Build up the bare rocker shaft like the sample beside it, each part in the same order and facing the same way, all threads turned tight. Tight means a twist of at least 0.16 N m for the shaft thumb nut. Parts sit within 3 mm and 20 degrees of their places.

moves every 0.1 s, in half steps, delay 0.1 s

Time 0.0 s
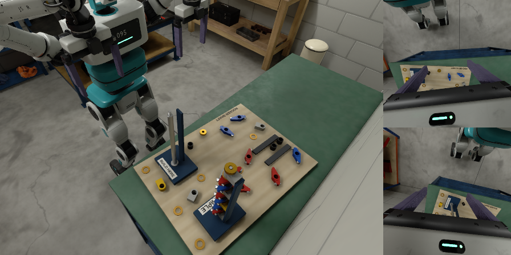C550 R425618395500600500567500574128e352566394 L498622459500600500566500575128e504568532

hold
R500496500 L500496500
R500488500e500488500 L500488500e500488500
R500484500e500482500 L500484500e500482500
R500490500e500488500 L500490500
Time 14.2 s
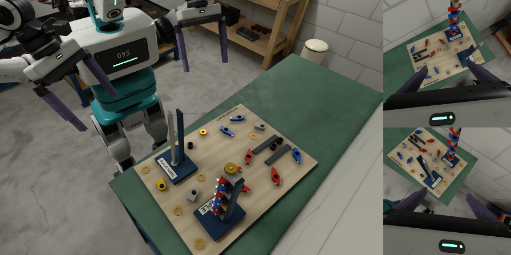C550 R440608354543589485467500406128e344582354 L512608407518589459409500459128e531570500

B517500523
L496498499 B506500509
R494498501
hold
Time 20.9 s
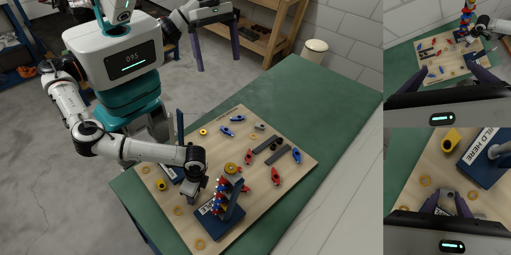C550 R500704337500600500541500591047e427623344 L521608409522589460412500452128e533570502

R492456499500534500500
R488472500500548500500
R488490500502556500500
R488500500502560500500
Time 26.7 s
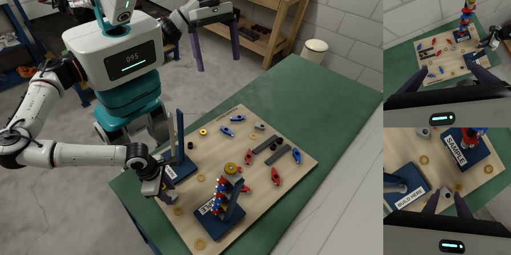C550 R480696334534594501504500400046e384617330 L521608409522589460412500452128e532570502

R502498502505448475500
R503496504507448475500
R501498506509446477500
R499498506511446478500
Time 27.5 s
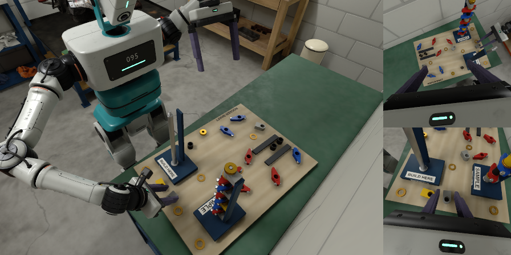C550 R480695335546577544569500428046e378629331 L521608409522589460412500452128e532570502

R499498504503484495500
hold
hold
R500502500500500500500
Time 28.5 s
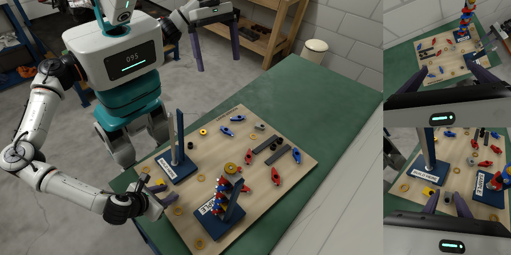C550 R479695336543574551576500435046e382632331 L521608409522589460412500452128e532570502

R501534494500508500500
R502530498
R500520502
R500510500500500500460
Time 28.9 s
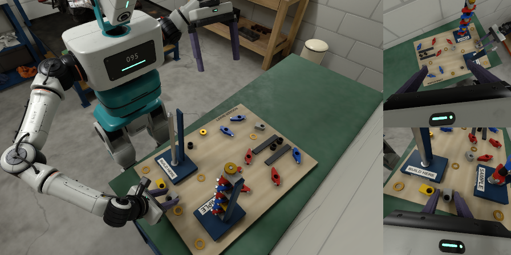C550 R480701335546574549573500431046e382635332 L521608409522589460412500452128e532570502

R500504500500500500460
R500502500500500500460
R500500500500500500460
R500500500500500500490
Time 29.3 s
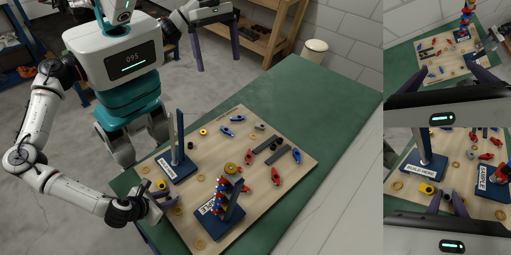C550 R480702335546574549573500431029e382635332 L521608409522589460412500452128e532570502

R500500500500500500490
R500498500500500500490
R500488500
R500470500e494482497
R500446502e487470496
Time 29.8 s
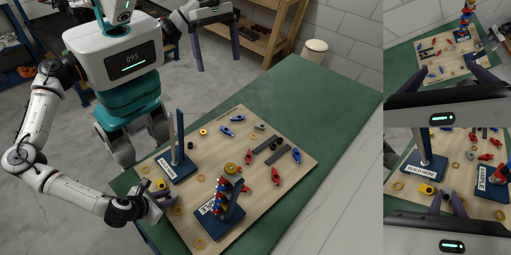C550 R480701335546574549573500431029e382635332 L521608409522589460412500452128e532570502

R497426506e483464494
R493410521500502500500e475456493
R491398534500506500500e461458497
R490392542502506500500e462456499
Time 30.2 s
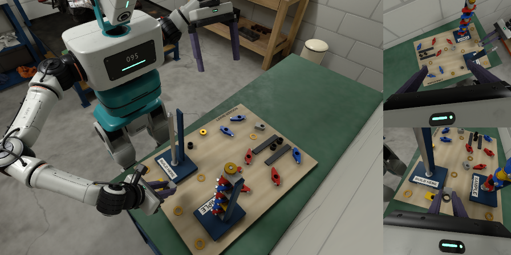C550 R479684338547575547571500430029e378627331 L521608409522589460412500452128e532570502

R488392542502506500500
R488392542502506500500
R488392542502504500500
R488392544500504500500
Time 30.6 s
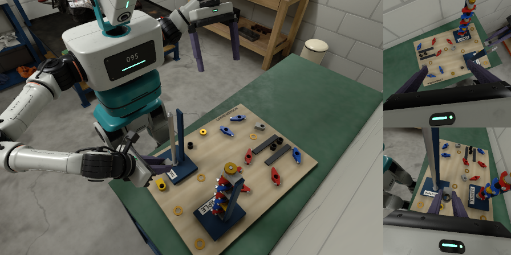C550 R476660347550574545568500426029e370618331 L521608409522589460412500452128e532570502

R488392544500506500500
R486392542502506500500
R488394542502506500500e495452507
R489404540500506500500
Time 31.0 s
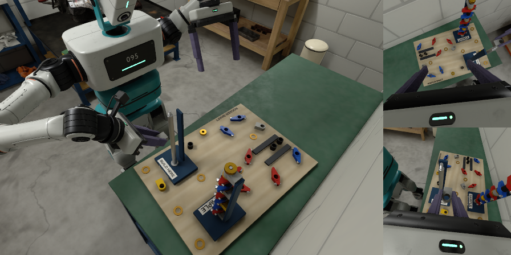C550 R473636357552574543564500423029e367609332 L521608409522589460412500452128e532570502

R491416534500504500500
R493440525502502500500
R496464513502502500500
R499482506
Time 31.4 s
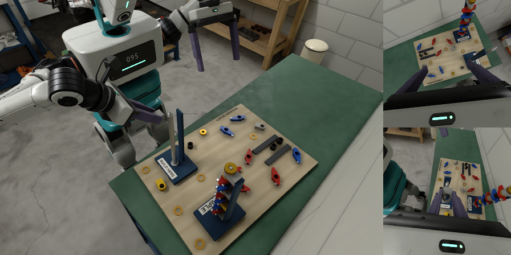C550 R471620363553574541562500421029e367601333 L521608409522589460412500452128e532570502

hold
hold
hold
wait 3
R514502510
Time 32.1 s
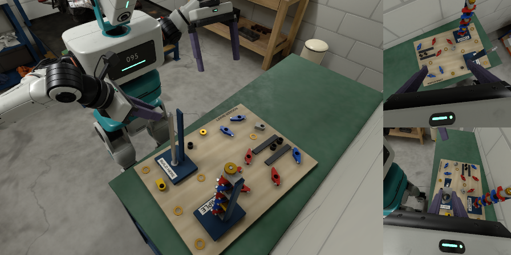C550 R471619364553574541561500421029e367600333 L521608409522589460412500452128e532570502

R527502520500498500500
R541502531
R545502534500496500500
R539502531
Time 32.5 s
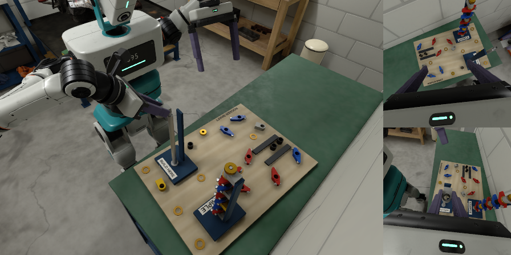C550 R478620369552574542563500422029e373599333 L521608409522589460412500452128e532570502

R529504522
R516512512
R505522503
R500524500
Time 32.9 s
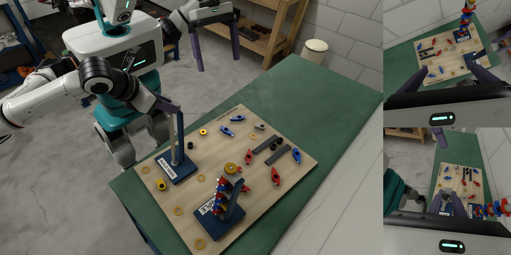C550 R483622373552574542563500423029e379598332 L521608409522589460412500452128e532570502

R500520498500498500500
R500516500
R500516500e496498501
R498516500
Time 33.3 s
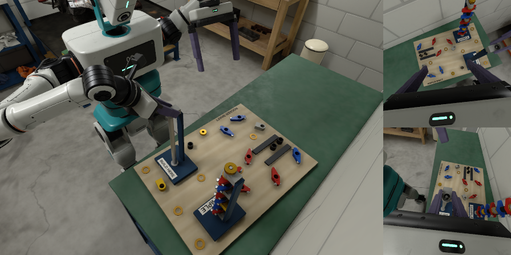C550 R483626373551574543564500423029e379600332 L521608409522589460412500452128e532570502

R500518498
R500530498
R500550498
R500576498
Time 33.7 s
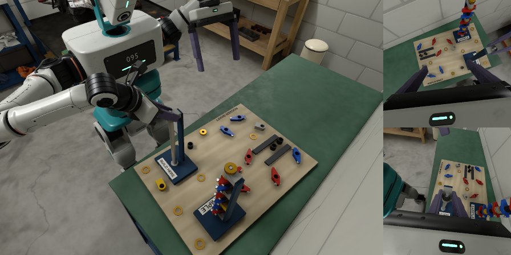C550 R483632373551574543564500423029e378601331 L521608409522589460412500452128e532570502

R500594498
R500604498
R500606498
R500606498e490536497
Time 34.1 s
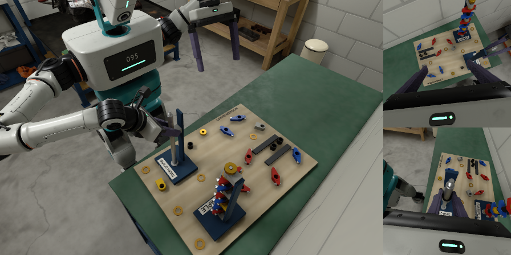C550 R483652373551574543564500423029e375610330 L521608409522589460412500452128e532570502

R500604498
R500604498
R500606498
R500604498
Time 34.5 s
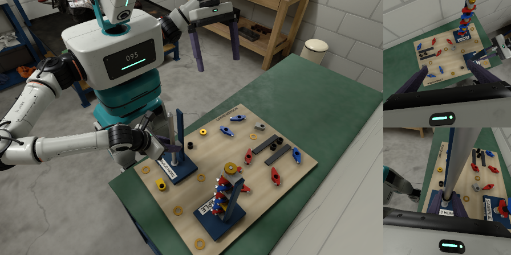C550 R483675373551574543564500423029e375619330 L521608409522589460412500452128e533569503

R500598498
R500576498
R500550498e508514501
R500524498
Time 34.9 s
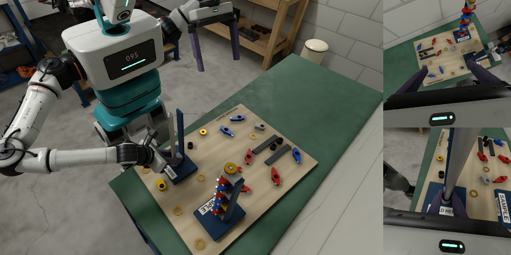C550 R483694373551574543564500423029e376628331 L521608409522589460412500452128e533569503

R500510498498502500513
hold
hold
hold
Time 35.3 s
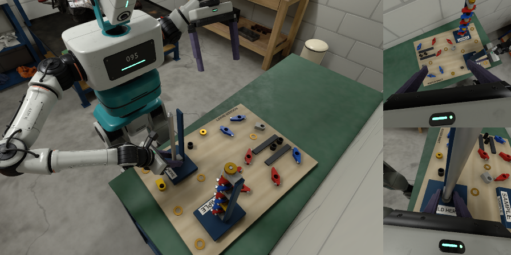C550 R483697373552574542563500423042e376629331 L521608409522589460412500452128e533570502

hold
hold
hold
R491494491
R479488481
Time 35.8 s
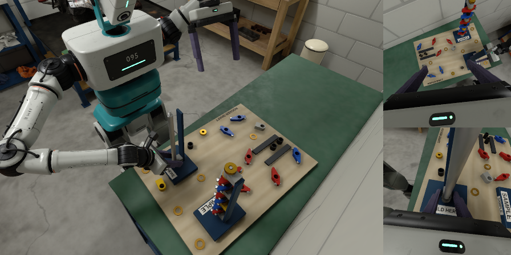C550 R483697373552575542564500423042e377629331 L521608409522589460412500452128e533570502

R463482467
R457480452500502500509
R479486426500514500500
R510494402500528500500
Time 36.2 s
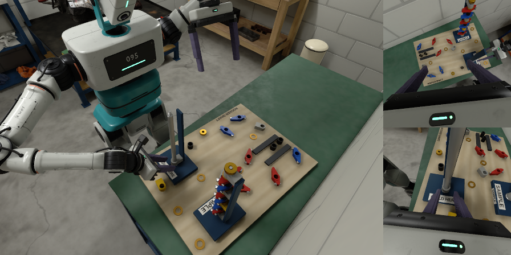C550 R476693363553574541562499421042e368627332 L521608409522589460412500452128e533570502

R533500388502538500500
R542504381500542500500
R544506383500542500500e525494494
R539506391500538500500
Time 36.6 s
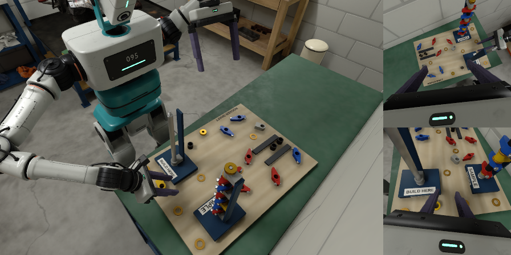C550 R483693339562574525538500407051e367627332 L521608409522589460412500452128e533570502

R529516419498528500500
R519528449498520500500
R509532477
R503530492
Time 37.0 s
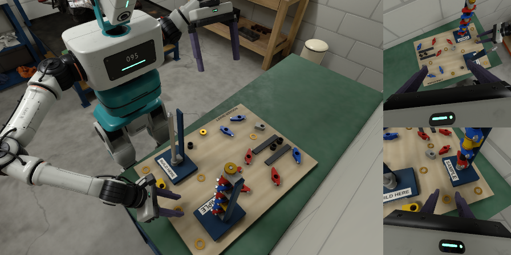C550 R488697324565574513519500402051e373627331 L521608409522589460412500452128e533570502

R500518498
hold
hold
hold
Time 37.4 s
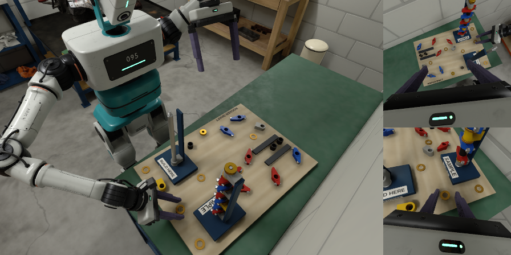C550 R488700323566574513519500402051e374629331 L521608409522589460412500452128e533570502

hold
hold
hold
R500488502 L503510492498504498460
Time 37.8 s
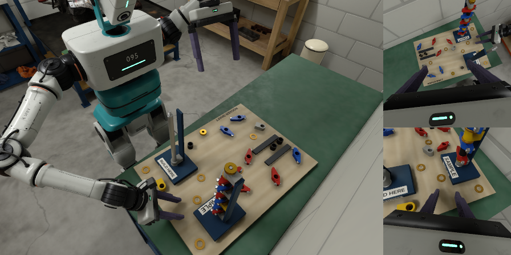C550 R488700323566574513519500402051e374629331 L521608409522589460412500452128e533570502

R501478504500504500500 L507526481496508499500
R506476513500514502500 L515548466494516497500
R515482522499524504500 L521566449489522495500
R538492523500530498500 L525584436487528496500
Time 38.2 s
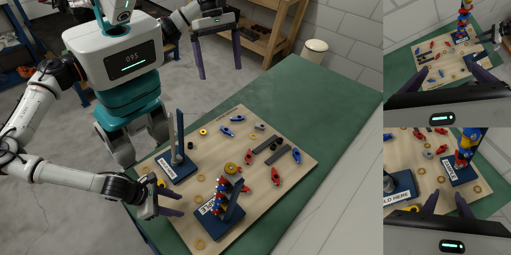C550 R489696325566575508512500401051e373626331 L523615403520587455408500460113e535573502

R553500519501536492500 L528594427485532496500e533552489
R538500511501542494500e528520500 L530598423483534496500e530554486
R514492500500546500500e519530503 L528598423483534496500e530556482
R501502494500540502500 L528598425482534499500e527558476
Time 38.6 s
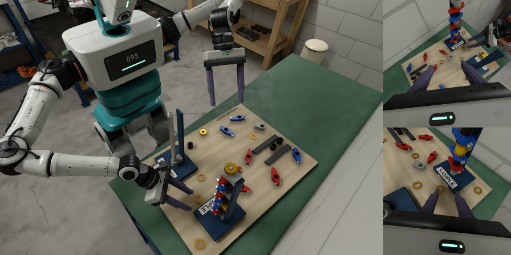C550 R497696329567573489484500401051e379626330 L529636387510582443401500483088e542583499

R499516492500528500500 L528598425482532499500
R499528496502514500500 L528598425482532499500
R500526498 L526598424482534501500
R500516500 L528596425482534503500
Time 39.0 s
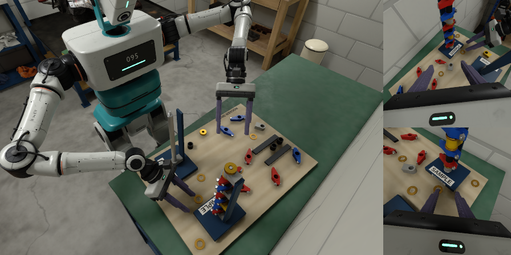C550 R497699328564574478467500405051e382631331 L535657371494574433400500508088e548596492

L530596425482532503500
L528598427482532503500
L528596427482532504500
L525588434485528506500
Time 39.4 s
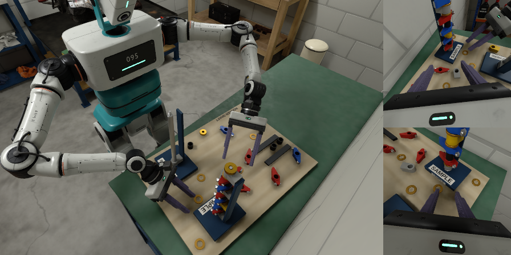C550 R497700328564574478467500405051e382632331 L541679356475565429406500533088e550616479

L520576445487524506500
L513554460488518504500
L507532475492510501500
L504514487
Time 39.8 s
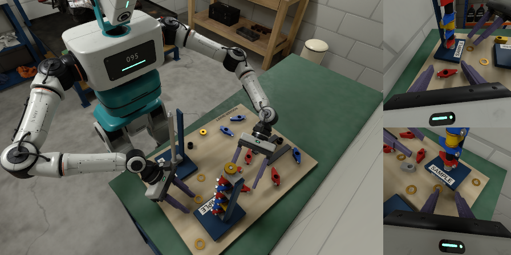C550 R497700328564574478467500405051e382632331 L544693345460558429413500548088e544636462

L501504496500500500500
hold
L502498500
hold
hold
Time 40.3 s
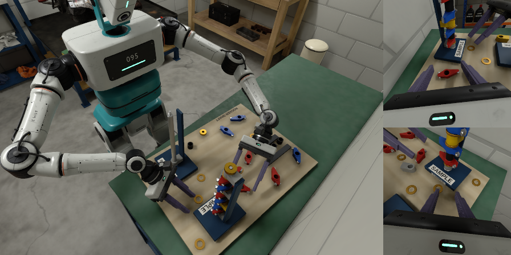C550 R497700328564574478468500405051e382632331 L545694344460557429413500549088e542638459

hold
R500488498500500502500
R499474494
R508468473498494502500
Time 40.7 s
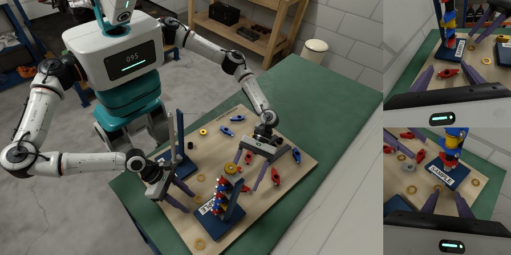C550 R497699327563574478468500405051e382632331 L545694344460557429413500549088e543638459

R517472447500488500500
R527484421500482500500
R531494403500478500500
R534496398500476500500
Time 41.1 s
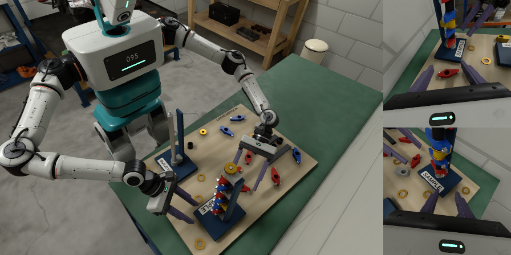C550 R501694314565575485477500403051e384627330 L545694344460557429413500549088e543638459

R531500405500478500500
R522514430500484500500
R514528458498490498500
R505534481498494498500
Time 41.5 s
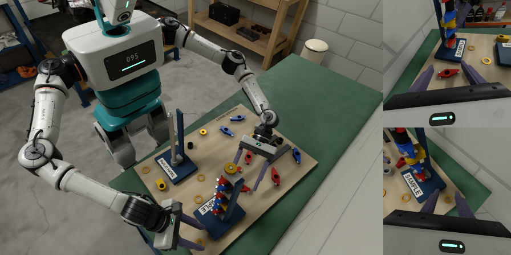C550 R507695296566575495491501400051e395630332 L545694344460557429413500549088e543638459

R499530496
R500516500
R500506500
hold
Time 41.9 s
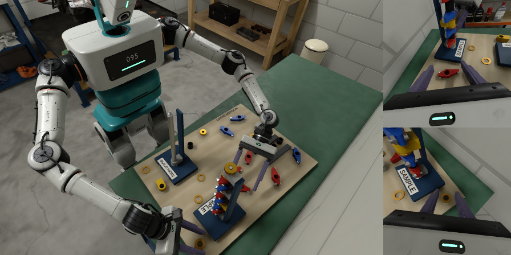C550 R508700295567574495493500400051e398635334 L545694344460557429413500549088e543638459

hold
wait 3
R498508500
R496516503
R496516503
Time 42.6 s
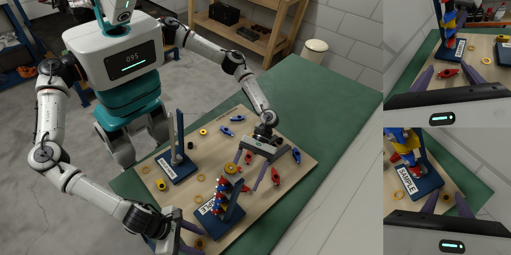C550 R507702295567574495493500400051e398635334 L545694344460557429413500549088e543638459

R498510500500500500460
R500504500500500502460
R500502500500500502460
R500502500500500500460
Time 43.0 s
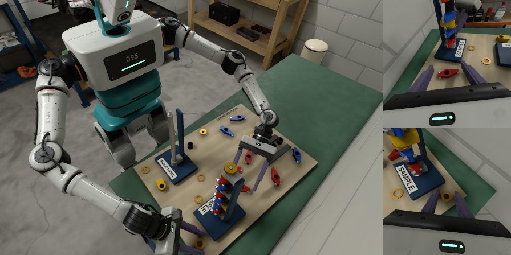C550 R507703295566575495493500400036e398636334 L545694344460557429413500549088e543638459

R500502498500500500490
R500502500500500500490
R500500500500500500490
R500486500
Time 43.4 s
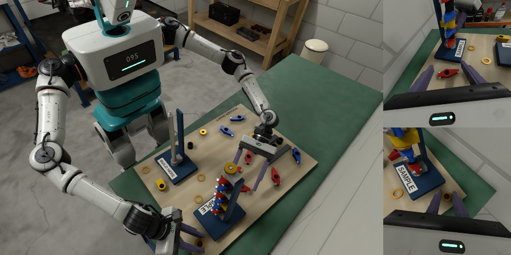C550 R507703295566575495493500400033e398636334 L545694344460557429413500549088e543638459

R500468502
R497440508500498500500
R493418521500492500500
R480410547500480500500
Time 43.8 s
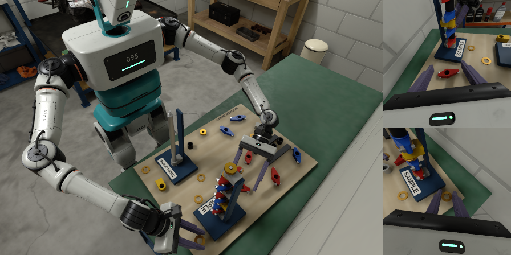C550 R507694297566575496494500400033e396632333 L545694344460557429413500549088e543638459

R470410575500468500500
R464410588502464500500
R462408590502462500500e459458494
R463408592502462500500e465462497
